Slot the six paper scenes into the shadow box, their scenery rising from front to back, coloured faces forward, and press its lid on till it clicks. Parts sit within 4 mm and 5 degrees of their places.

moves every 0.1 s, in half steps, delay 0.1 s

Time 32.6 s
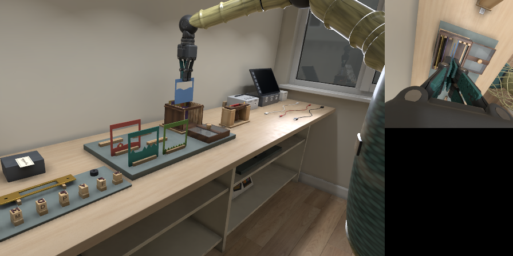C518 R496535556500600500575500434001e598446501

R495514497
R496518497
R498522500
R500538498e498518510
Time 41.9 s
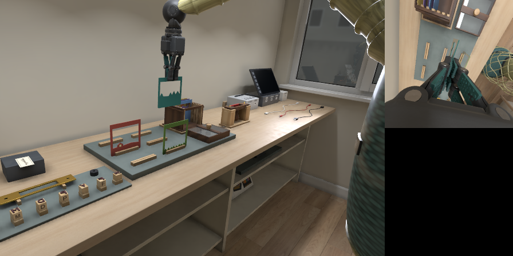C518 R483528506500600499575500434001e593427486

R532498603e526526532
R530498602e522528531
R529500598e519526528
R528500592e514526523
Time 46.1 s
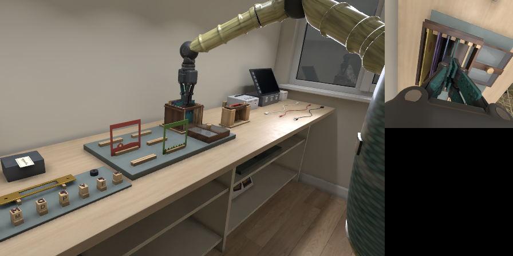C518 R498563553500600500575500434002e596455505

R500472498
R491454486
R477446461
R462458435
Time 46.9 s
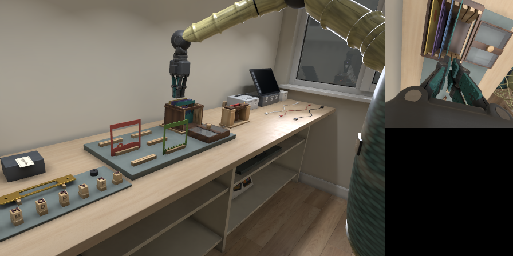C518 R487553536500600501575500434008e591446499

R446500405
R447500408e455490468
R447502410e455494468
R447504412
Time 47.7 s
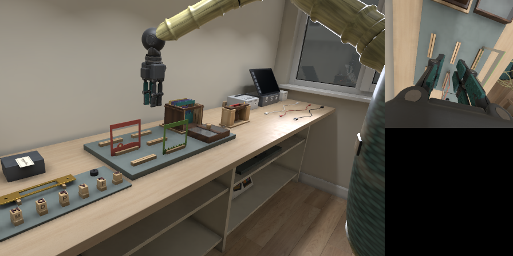C518 R463554496500600500575500434030e569441482

R453504421
R458504428
R462504435
R468508445
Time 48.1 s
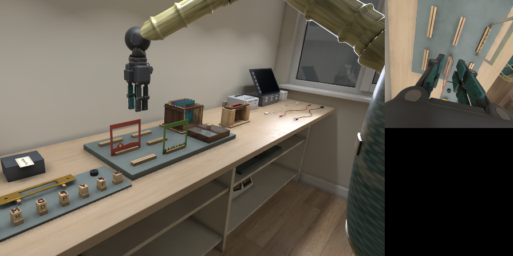C518 R453555479500600500575500434030e559441474

R474514456
R482518468
R488520479
R494518489
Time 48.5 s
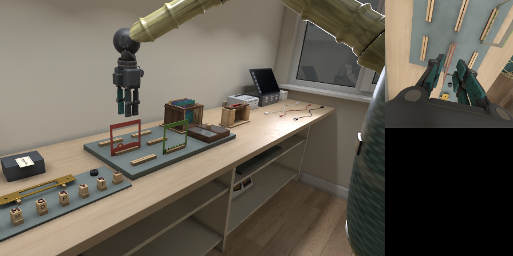C518 R447557470500600500575500434030e553443469

R497514495
R498510498
R500506500
R500504500
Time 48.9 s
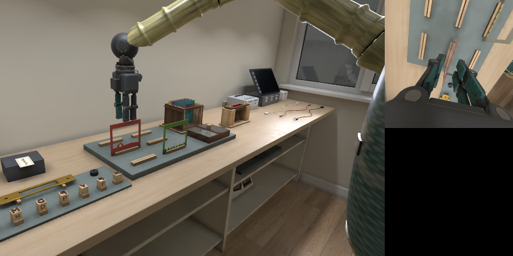C518 R446561468500600500575500434030e551444468

hold
hold
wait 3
R502500500
hold
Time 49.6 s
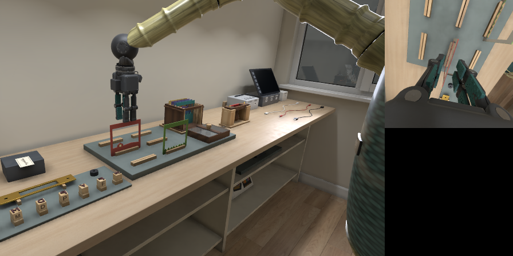C518 R446561468500600500575500434030e551445468

hold
hold
R502510500498500500489
R502520500
R502524500
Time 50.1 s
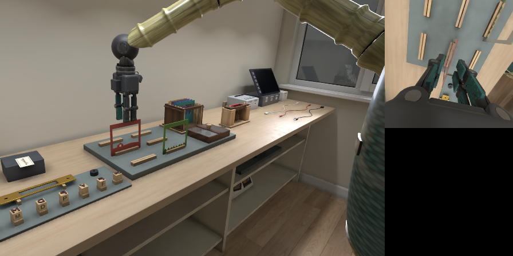C518 R446562468500600500575500434025e551445468

R502518498
R502510498
hold
hold
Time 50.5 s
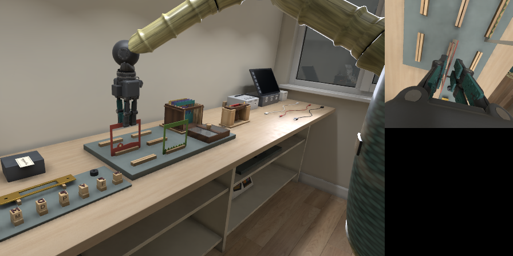C518 R447566468500600499575499434019e550447469

R500498500500500500481
hold
hold
hold
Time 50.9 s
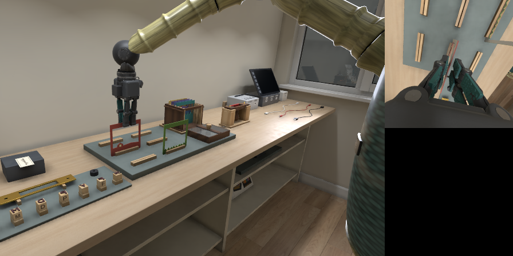C518 R447566468500600499575500434005e550447469

hold
hold
R500478500e507492504
R500454500e516482503
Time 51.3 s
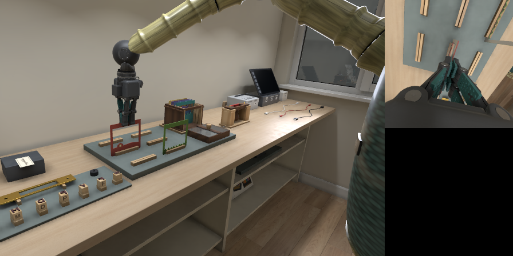C518 R447566468500600499575500434001e550447469

R500422498e523466497
R500402498e528456491
R502388502e532452492
R508392512e535456497
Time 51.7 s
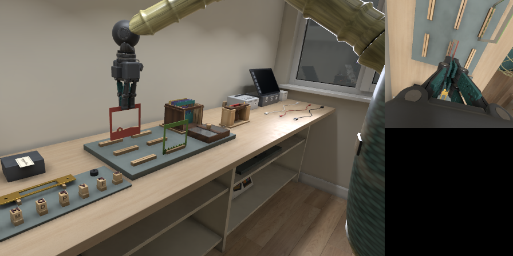C518 R447548468499600499575500434001e555440468

R521406535e545464511
R537426559e554472525
R551458578e557482538
R559484590e558492545
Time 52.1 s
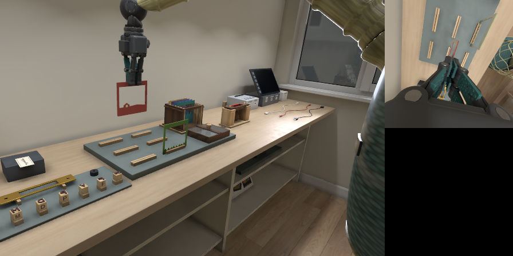C518 R453529478499600499575500434001e565432470

R560496594e558500547
R560500594e556504546
R561500590e555504542
R561498592e555506540
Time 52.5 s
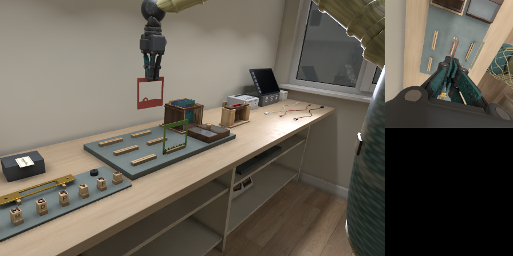C518 R466529498500600499575500434001e577431480

R561498592e555510540
R560498594e554510537
R561500592e552512535
R559498592e550514535
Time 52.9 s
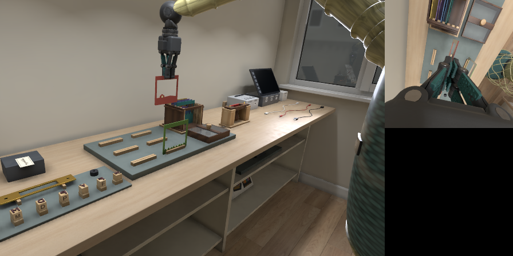C518 R480528518500600499575500434001e590433489

R558498587e547514530
R555498583e541514527
R548500573e536516524
R542502564
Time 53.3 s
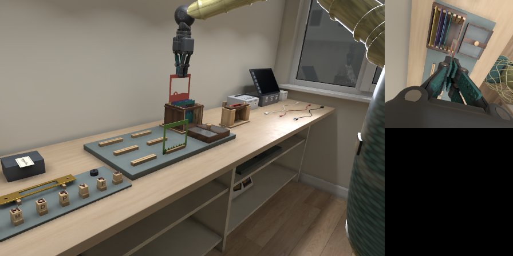C518 R492528536500600499575500434001e600437496

R536508554
R530510543
R520516531
R512518519
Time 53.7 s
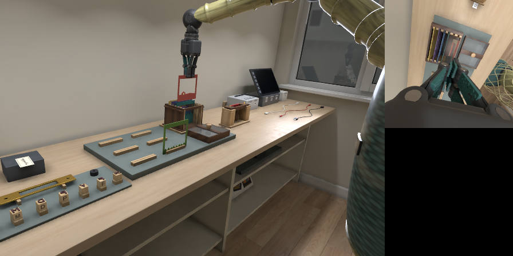C518 R500530548500600499575500434001e605440500

R506518509
R504514503502500500500
R500508500
R500504498
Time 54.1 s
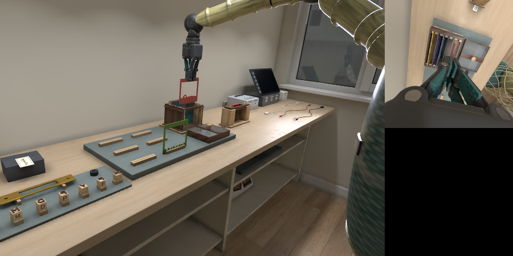C518 R501534550500600500575500434001e606441501

R498502498
hold
hold
R500498498
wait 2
R502506500
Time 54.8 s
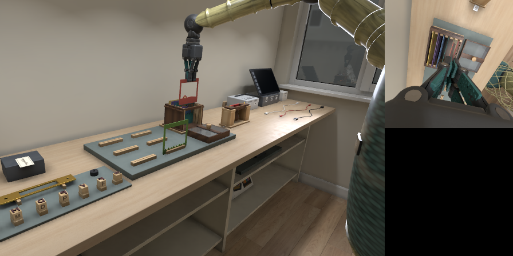C518 R501535550500600500575500434001e606442501

R504514501
R502520500
R500524498500498500500
R500538498
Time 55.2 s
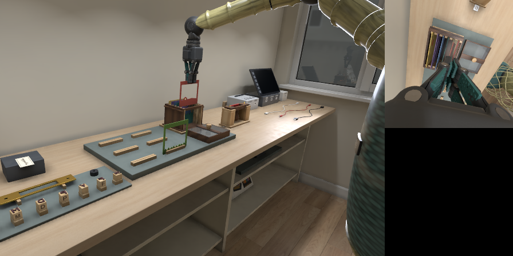C518 R502537550500600500575500434001e606443502

R500554498e495524513
R500570498e491532514
R500578500e487532512
R500568500e486528509
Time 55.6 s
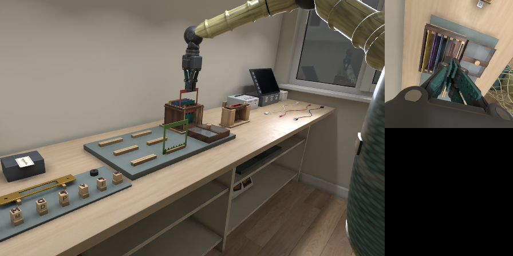C518 R502549550500600500575500434001e604447504

R498554498e488522508
R498536498e493516507
R500522498
R500508498
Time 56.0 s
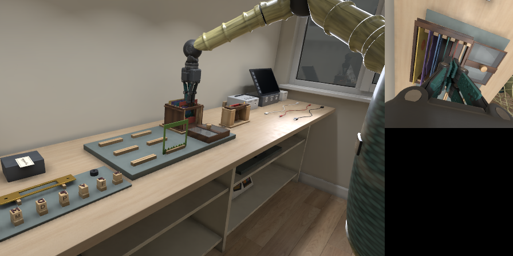C518 R502562550500600500575500434001e601453506

hold
hold
hold
hold
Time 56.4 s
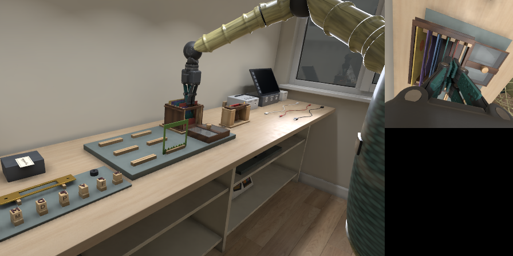C518 R502563550500600500575500434001e601453506

R498500498500500500510
hold
hold
hold
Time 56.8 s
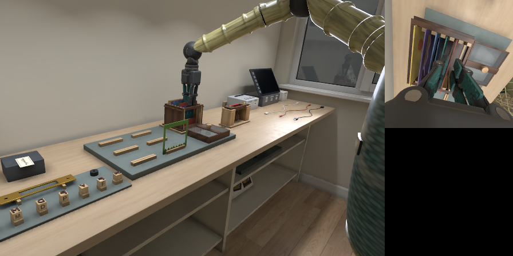C518 R502563550500600500575500434016e601453506

hold
R500498500500500500493
hold
hold
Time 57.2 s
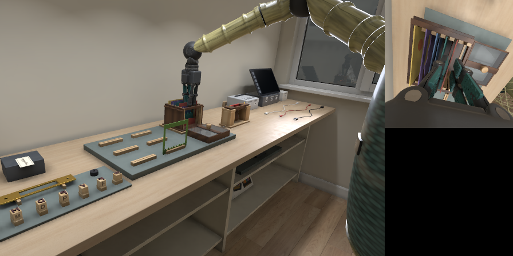C518 R502563550500600500575500434011e601453506

R498496500
R498480500
R499462494
R495450462
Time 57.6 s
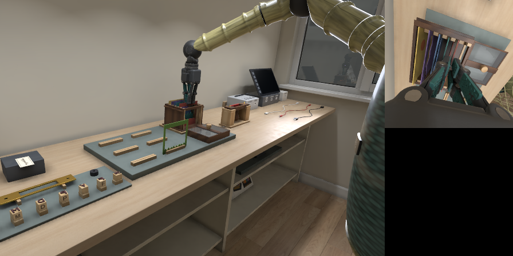C518 R502560550500600500575500434007e601453506

R492450429
R487468405e505456476
R487492393500500500523e497464477
R486504391e489466475
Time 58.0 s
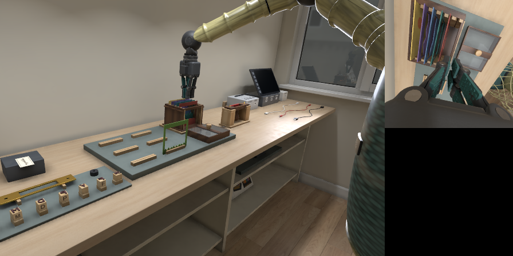C518 R499552534499600500575501434007e603444502

R486504389e483466472
R486502389e479470471
R486502389e477472471
R485502395e473474470
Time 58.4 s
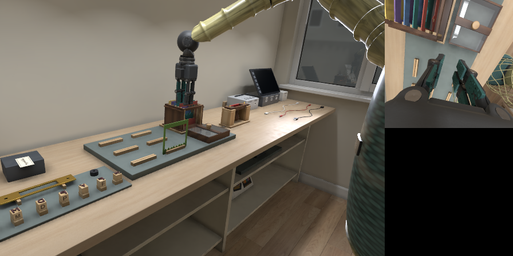C518 R496553511499600500575501434030e600436495

R486502401e473476470
R487504412e473480472
R489506422e474484476
R491510435
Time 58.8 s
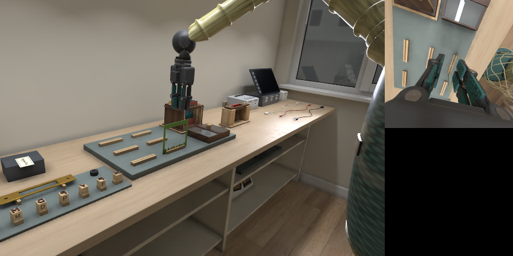C518 R493554490499600500575501434030e594430489

R492514447
R495518462
R499520475
R498520487
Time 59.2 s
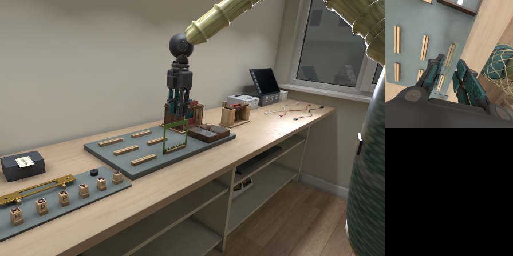C518 R491558480500600500575500434030e588428485

R499516496
R500510500
R500506500
hold
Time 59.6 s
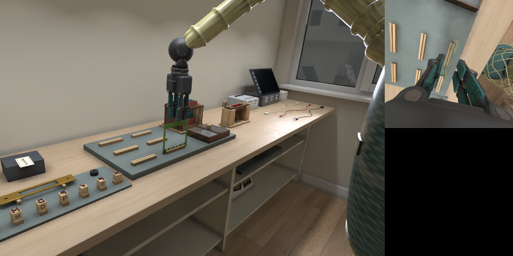C518 R491561479500600500575500434030e586429484

hold
hold
R500510498500502500488
R498522498
R498526498
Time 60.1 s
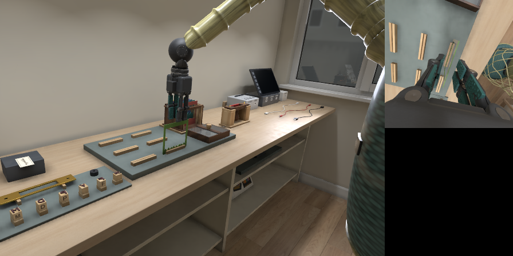C518 R491562479499600500575500434026e586430484

R498520500
R500510500
hold
R500500498
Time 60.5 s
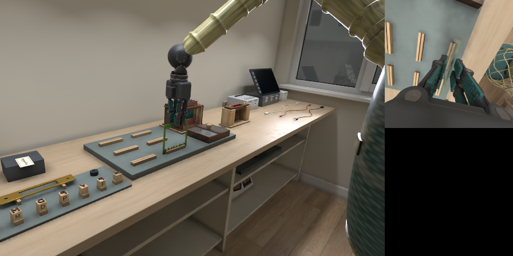C518 R491566479500600500575500433018e583432484

R500500498500500500482
hold
hold
hold
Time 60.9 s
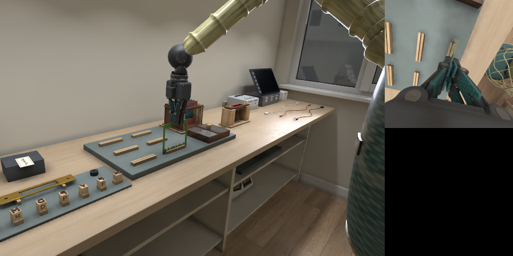C518 R491566479500600500575500433001e583432484

hold
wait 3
R500480500
R500456500e524486503
R500424498
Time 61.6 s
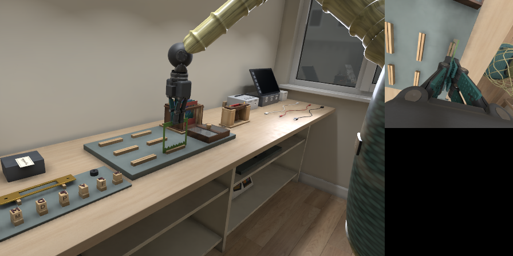C518 R491564479500600500575500434001e584431484

R500402500
R500392502
R500394508e546470493
R506406532
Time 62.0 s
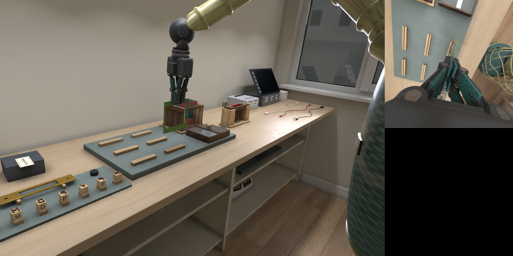C518 R491543479499600500575501433001e593424483

R512424562
R517452587
R518480600
R519496606e527528536
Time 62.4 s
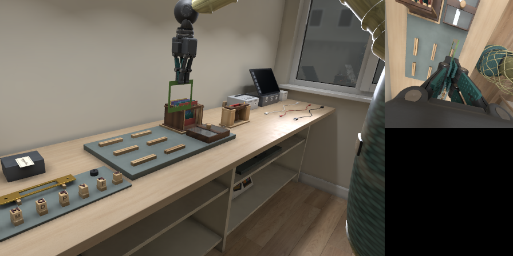C518 R494529494499600499575500434001e603422485

R521500606e525532536
R522500604e520530531
R520498602e517528528
R519498598e513526525
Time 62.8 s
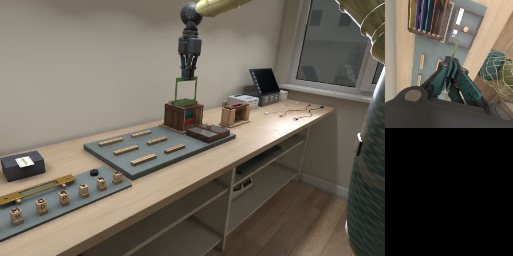C518 R499528517499600499575500434001e609428492

R518500593e510526522
R516502583e506526520
R514502572e503522517
R511506557e499520514
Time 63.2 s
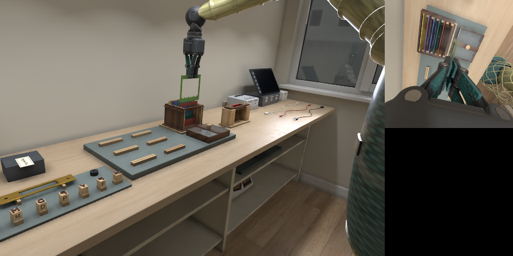C518 R503529536499600499575500434001e611434498

R509512545e498518512
R506516532e496516509
R504518521e496512507
R502518509e497510505
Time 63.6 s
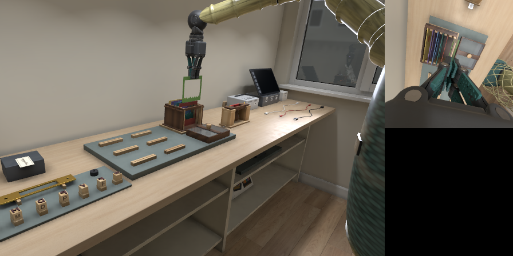C518 R505532546500600499575500433001e611438501

R500514502e497506504
R498508498e498504502
R500504498
hold
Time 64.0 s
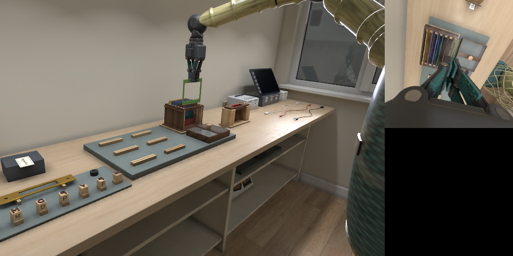C518 R505535547500600500575500434001e610440501

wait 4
R498498498
hold
hold
hold
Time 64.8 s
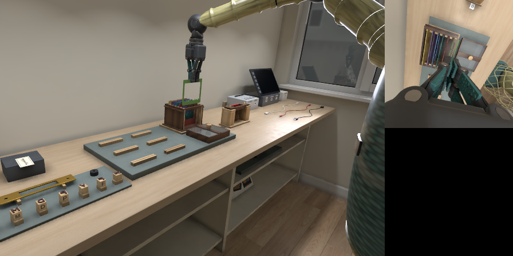C518 R505535547499600500575500433001e610440501

R498506498
R498512498
R498516498502498500500
R498518498
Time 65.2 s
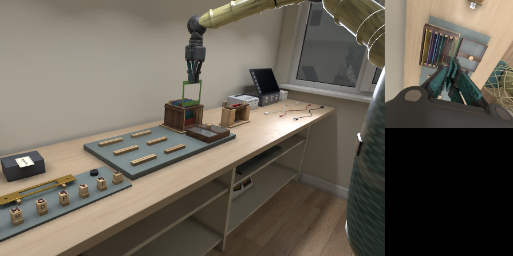C518 R505536546499600500575500434001e610441502

R500524498
R500534498
R500560498
R498588498
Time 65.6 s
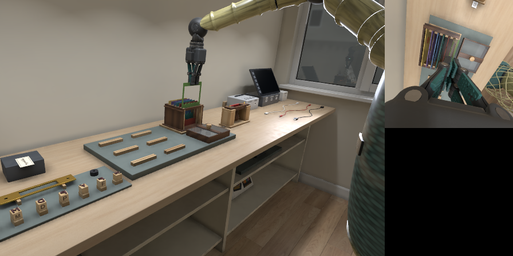C518 R505538547498600500575502434001e610442502

R492596498e477536514
R498570498e487532516
R503550496e491524513
R500544498e494520509
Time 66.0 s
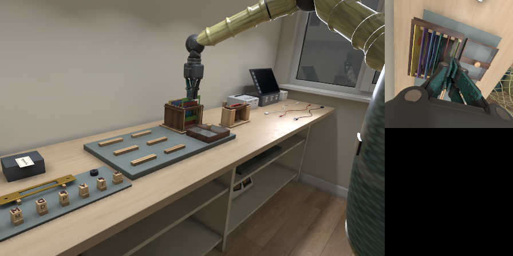C518 R505557546500600500575500434001e605448504

R498530498e493514505
R498518498
hold
R498500498
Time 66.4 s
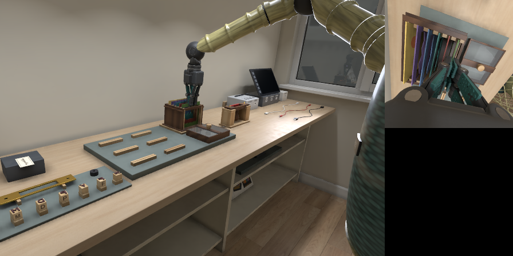C518 R505563547499600500575501434001e604451506

hold
hold
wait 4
R500500498500500500510
hold
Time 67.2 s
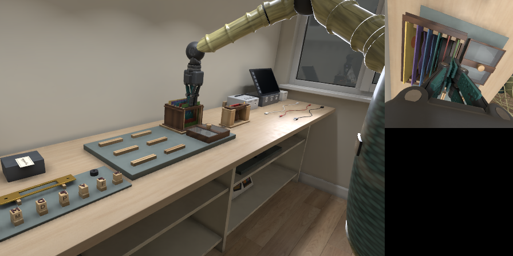C518 R505563547499600500575501434001e604451506

R500498500
hold
hold
R498498500502500500493
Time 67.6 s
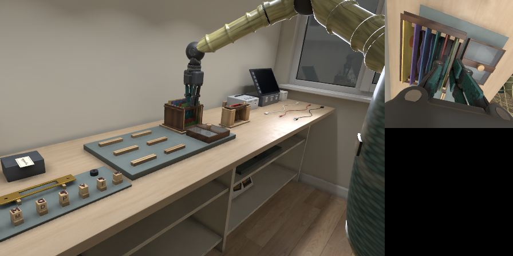C518 R505563546500600500575500434016e604451506

hold
R498498500500500500500
R500498500
hold
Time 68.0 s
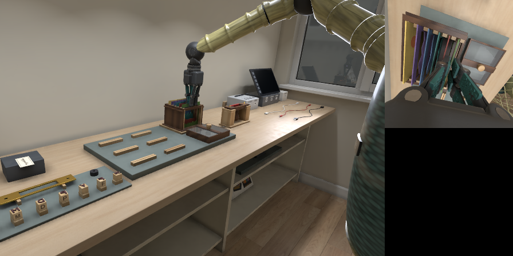C518 R504563546500600501575501434007e604451506

hold
hold
R500482498
R501464494500498500500
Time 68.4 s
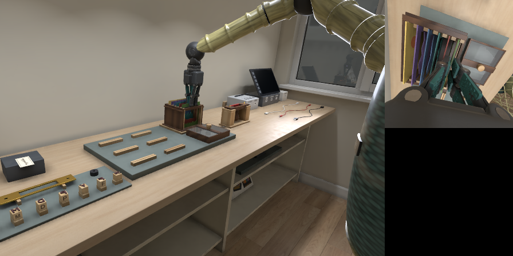C518 R505563547500600500575500434007e604451506

R516450481504490503500
R533452468507478506500
R543466460513458509500
R543486458518438510540e587480505
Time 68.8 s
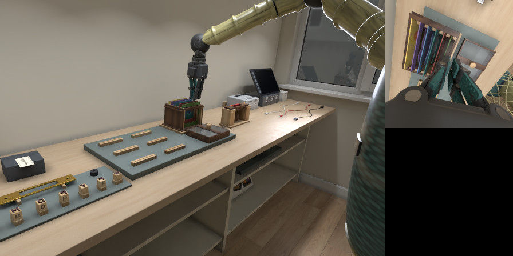C518 R509553542496600504583506444007e612444504

R543498458525430509540e589486506
R543502458527430508540e584486501
R546504456530430504531e574486497
R543510458530432502500
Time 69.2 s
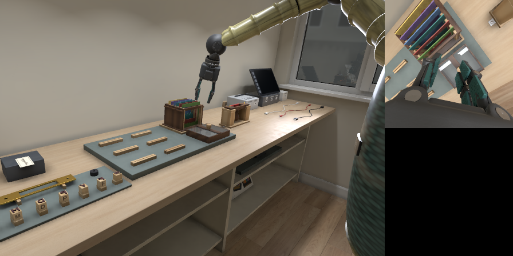C518 R519553533484597518598517494048e630440504

R541522461533432499500
R535534466536434495500e528488493
R525542477536440493500e509496498
R515550485534448493500e491504502
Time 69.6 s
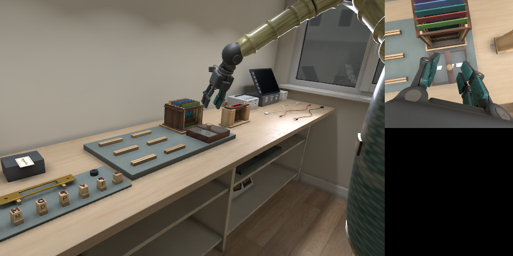C518 R527558525473591532588510547050e641437503

R507548493521468496500
R500542500509486498500
R499534504
R498526502
